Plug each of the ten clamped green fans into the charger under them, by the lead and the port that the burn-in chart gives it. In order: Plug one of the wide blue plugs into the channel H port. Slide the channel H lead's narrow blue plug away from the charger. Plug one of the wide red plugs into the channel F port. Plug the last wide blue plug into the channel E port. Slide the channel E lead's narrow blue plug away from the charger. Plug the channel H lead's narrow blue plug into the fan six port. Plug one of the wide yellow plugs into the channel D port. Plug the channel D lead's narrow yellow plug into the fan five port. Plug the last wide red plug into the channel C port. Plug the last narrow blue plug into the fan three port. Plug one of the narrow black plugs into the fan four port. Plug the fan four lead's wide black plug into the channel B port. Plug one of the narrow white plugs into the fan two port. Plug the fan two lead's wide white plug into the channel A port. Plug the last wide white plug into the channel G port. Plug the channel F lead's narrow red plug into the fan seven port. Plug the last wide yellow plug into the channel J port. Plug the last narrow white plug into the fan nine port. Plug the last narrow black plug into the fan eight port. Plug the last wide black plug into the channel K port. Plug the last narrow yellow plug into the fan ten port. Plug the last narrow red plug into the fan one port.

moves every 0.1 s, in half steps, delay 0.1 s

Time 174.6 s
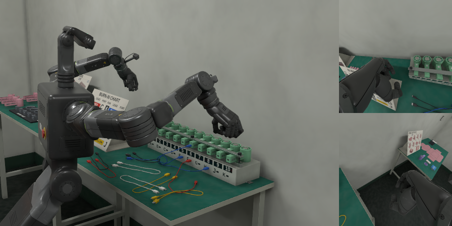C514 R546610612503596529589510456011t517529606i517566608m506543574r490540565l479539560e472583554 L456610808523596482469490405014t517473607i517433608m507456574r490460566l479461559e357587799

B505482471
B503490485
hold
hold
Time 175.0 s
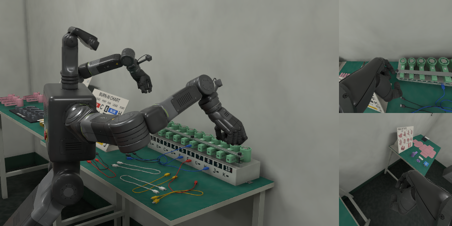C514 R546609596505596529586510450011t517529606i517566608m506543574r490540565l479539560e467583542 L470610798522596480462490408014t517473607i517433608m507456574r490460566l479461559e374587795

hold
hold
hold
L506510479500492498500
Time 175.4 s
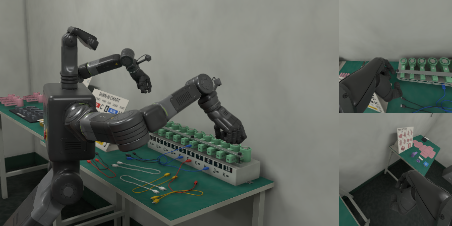C514 R546609597506596528586510450011t517529607i517566608m506543574r490540565l479539560e468583542 L469610799522595480463490408014t517473607i517433608m507456574r490460566l479461559e375587795

L512524458500480498500
L520544431503466496500
L526556411503458496500
L528564398503454496500
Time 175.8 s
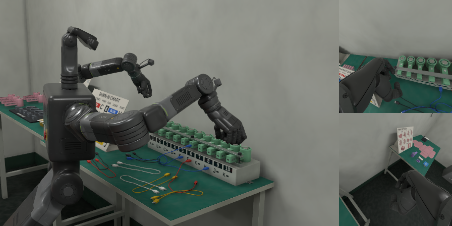C514 R546609597506596528586510450011t517529607i517566608m506543574r490540565l479539560e468583542 L473617788528595486481492402014t517473607i517433608m507456574r490460566l479461559e381585795

L529564396503452496500e610458491
L531564396503452494500
L530562398503450494500
L529564396503452496500e654472451
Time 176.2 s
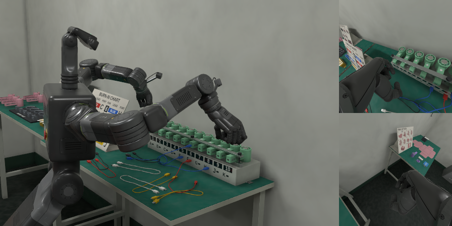C514 R546609596506596528586510450011t517529607i517566608m506543574r490540565l479539560e468583542 L478628771533594497508494401014t517473607i517433608m507456574r490460566l479461559e398579794

L528562398503452496500e657462427
L529564396505452497500e655450404
L530560400505452497500e646472392
L528562399505452497500e633490383
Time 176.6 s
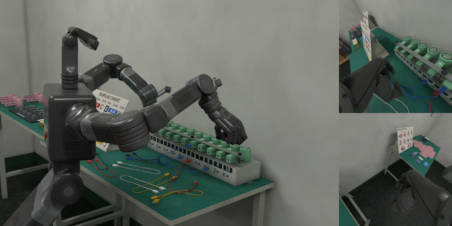C514 R546609596505596528586510450011t517529606i517566608m506543574r490540565l479539560e468583542 L484641751534593511539496408014t517473607i517433608m507456574r490460566l479461559e428572781

L528564399505452497500e619512381
L527566403505454497500e604538386
L524572409504456499500e588562397
L520586420504462499500e568576412
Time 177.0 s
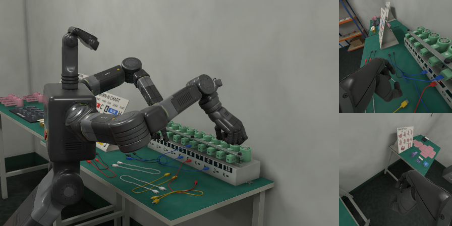C514 R546609596505596529586510450011t517529607i517566608m506543574r490540565l479539560e468583542 L490654732530592525566499425014t517473607i517433608m507456574r490460566l479461559e452573759

L517594436502468498500e552580423
L511596455500478498500
L505586473500486500500e522576460
L500566488e510562480
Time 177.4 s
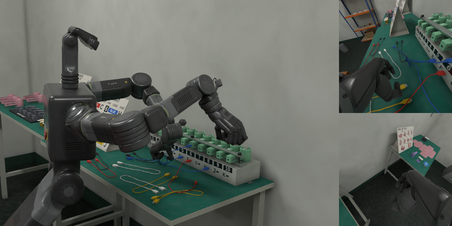C514 R546609596505596529586510450011t517529606i517566608m506543574r490540565l479539560e468582542 L493672721524591533580500440014t517473607i517433608m507456574r490460566l479461559e463589743

L499546496
L500520500
L498508500
hold
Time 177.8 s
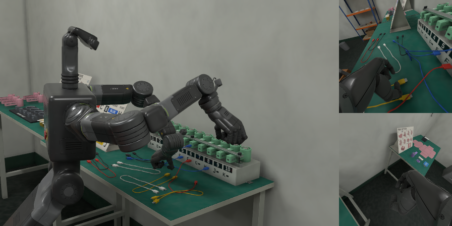C514 R546609596505596528586510450011t517529607i517566608m506543574r490540565l479539560e468582542 L493680720523592533581501441014t517473607i517433608m507456574r490460566l479461559e465598740

hold
L498498502
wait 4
L495496503
hold
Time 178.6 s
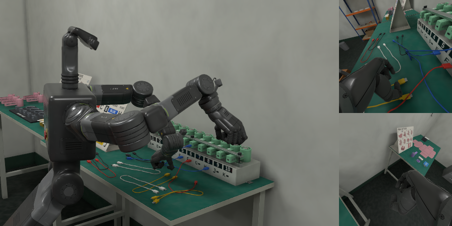C514 R546609596505596529586510450011t517529607i517566608m506543574r490540565l479539560e468582542 L493680720524592533580500441014t517473607i517433608m507456574r490460566l479461559e465598740

hold
hold
L501510504500510498500
L503522507500522498500
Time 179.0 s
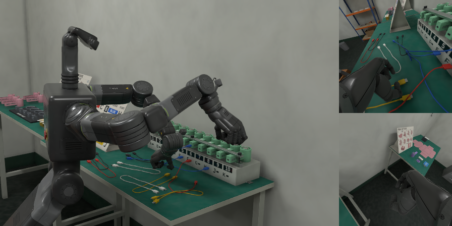C514 R546609596505596529586510450011t517529607i517566608m506543574r490540565l479539560e468582542 L493680720524592532580500440014t517473607i517433608m507456574r490460566l479461559e465598740

L502536509500532500500
L502540509500534500500
L501538506500526498500
L500530502500510498500e498530502
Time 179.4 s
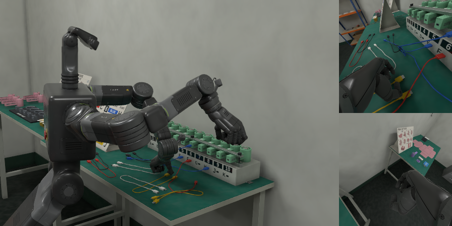C514 R546609596505596529586510450011t517529606i517566608m506543574r490540565l479539560e468582542 L494687721530591527567500426014t517473607i517433608m507456574r490460566l479461559e465599740

L498518500500484500500e495542503
L498508502500464500500
L500504502500466500500
L502506502500478500500
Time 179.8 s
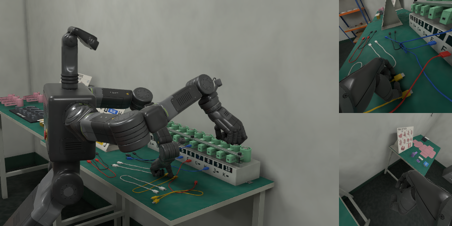C514 R546609596505596529586510450011t517529607i517566608m506543574r490540565l479539560e468582542 L494690721527591530575500434014t517473606i517433608m507456574r490460566l479461559e464606741

L500506502500490500500
hold
hold
hold
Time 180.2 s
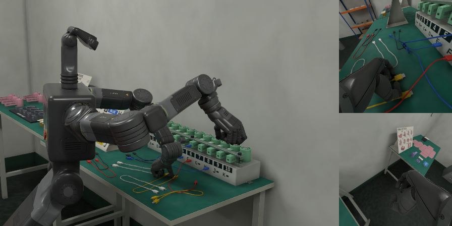C514 R546609596506596529586510450011t517529606i517566608m506543574r490540565l479539560e468582542 L494691721526591532579499438013t517473606i517433608m507456574r490460566l479461559e464607740

Lt501498500i500503500
Lt500496500i500505500
hold
Lt501496500i501505500
Li501505500
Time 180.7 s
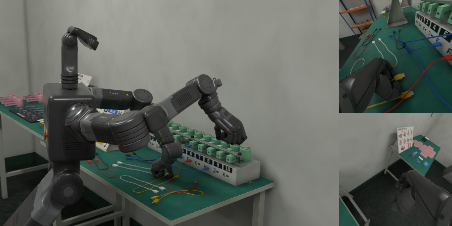C514 R546609596505596529586510450011t517529607i517566608m506543574r490540565l479539560e468582542 L494691721526591532579499438008t517470606i518437608m507456574r490460566l479461559e464607740

hold
Lt500502500i499500500
Lt500499499i500502499m500500499r500500499l500500499
Lt500496498i500504497m500500497r500500497l500500497
Lt501495498i501505497
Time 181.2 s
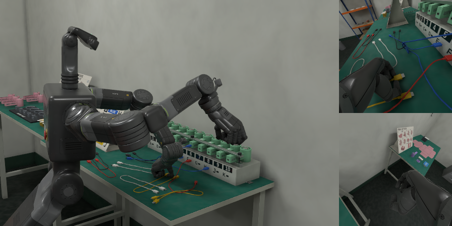C514 R546609596505596529586510450011t517529607i517566608m506543574r490540565l479539560e468582542 L494691721525591532579500439006t518469605i518440607m507456573r490460566l479461559e464607740

Li501505498m500500497r500500497
Lt500495498i501507498m500500497r500500497l501499498
Lm500500497l501499498
Lm500500497r500500497l501499498
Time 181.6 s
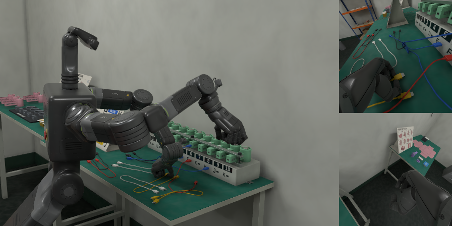C514 R546609596505596529586510450011t517529606i517566608m506543574r490540565l479539560e468582542 L494691721525591533579500439004t518467606i518440607m507456569r490460562l479460556e464608740

Lm500500497r500500497l500500498
hold
L500498502m500500497r500499497l500500498
L500494502
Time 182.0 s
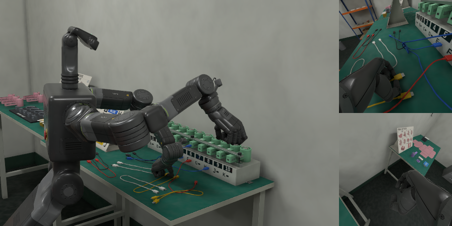C514 R546609596505596529586510450011t517529607i517566608m506543574r490540565l479539560e468582542 L494691721525591533579500439004t518467606i518440607m507456566r490460559l479460553e464608740

L500488502
L498478502t499496498i501506497m500499498r500499498l500499499
L498468500t499498499i501504498
L498458500t500499499m499500500r500499500
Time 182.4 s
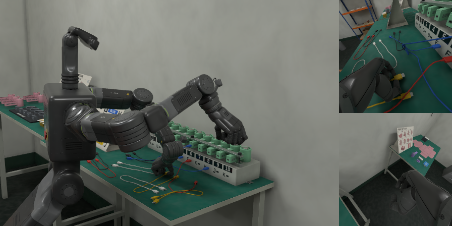C514 R546609596505596529586510450011t517529607i517566608m506543574r490540565l479539560e468582542 L494689721525591532579500439004t518467606i518440608m507455563r490458557l478459552e464606741

L498456502t500499499m500500502l500500501
L498460502r500500502
L498472502m500500502
hold
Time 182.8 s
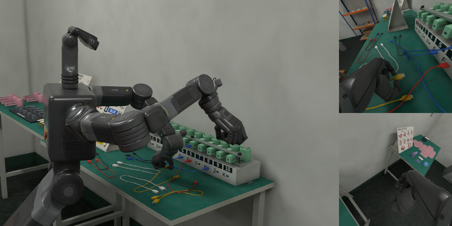C514 R546609596505596529586510450011t517529606i517566608m506543574r490540565l479539560e468582542 L495681721525591532579500439005t518467606i518440608m507455565r490458558l478459552e464601742

L498494502
hold
hold
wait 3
L497478504
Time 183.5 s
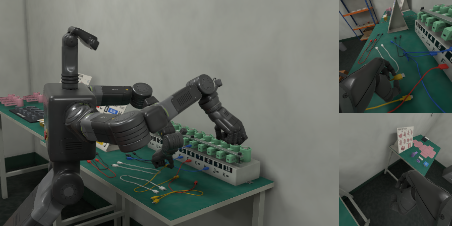C514 R546609596505596529586510450011t517529607i517566608m506543574r490540565l479539560e468582542 L495680721525591532579500439005t518467606i518440608m506455565r490458558l478459552e464600743

L498454510500502500500
L498424520
L497410534500504500500
L497412558500508502500
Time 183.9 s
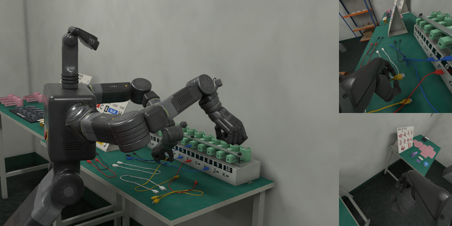C514 R546609596505596529586510450011t517529607i517566608m506543574r490540565l479539560e468582542 L495670723526591532578500438005t518467606i518440608m506455565r490458558l478459552e463595745

L494430580502512502500e465424552
L494456601502514502500l501501501e461434555
L495478607502514502500
R498496502 L496498611502514502500
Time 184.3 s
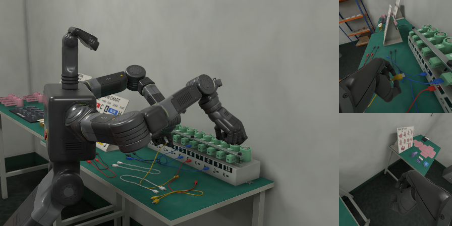C514 R546609596505596529586510450011t517529606i517566608m506543574r490540565l479539560e468583542 L494658739527591531573501432005t518467606i518440608m506455565r490458558l478459553e456582756

L495518609502514502500
L495542597502514500500
L496562583500512500500t500498499i501505497l500499499e474536540
L498576563500508500500i501506497m500500499r500499499e487548526
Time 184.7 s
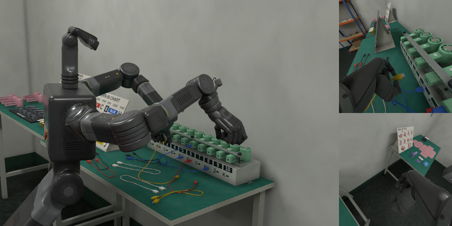C514 R546609597505596529586510450011t517529607i517566608m506543574r490540565l479539560e468582542 L494664759529592528566502425005t518467606i518440608m506455565r490458558l479460553e448581767

L500576543502506500500t500497498m500500498r499499498
L504566529t500496498i501507497l500499499
L508552524t500495497i501507496e502540502
L512538523m500500499l500500499e499538504
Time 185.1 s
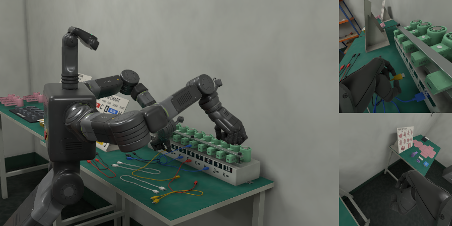C514 R546609596505596529586510450011t517529607i517566608m506543574r490540565l479539560e468583542 L495677767529591528564504423004t518467606i518440608m506455564r490457557l478458552e446590771

L513530519t499497498i501505497r500499499e500530502
L513518515t499499499i501504498e505514495
L510510510500502500500m500500501r500500501l501500501
Lm500500502r500501502l501501501
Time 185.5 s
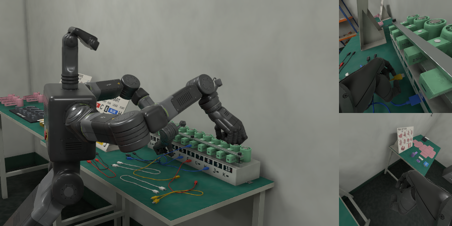C514 R546609596505596529586510450011t517529607i517566608m506543574r490540565l479539560e468583542 L497683771529591528564504423004t517467606i518440608m506455563r490457556l478458551e447596770

Ll501501502
L498498502
hold
hold
L501500504498498498500
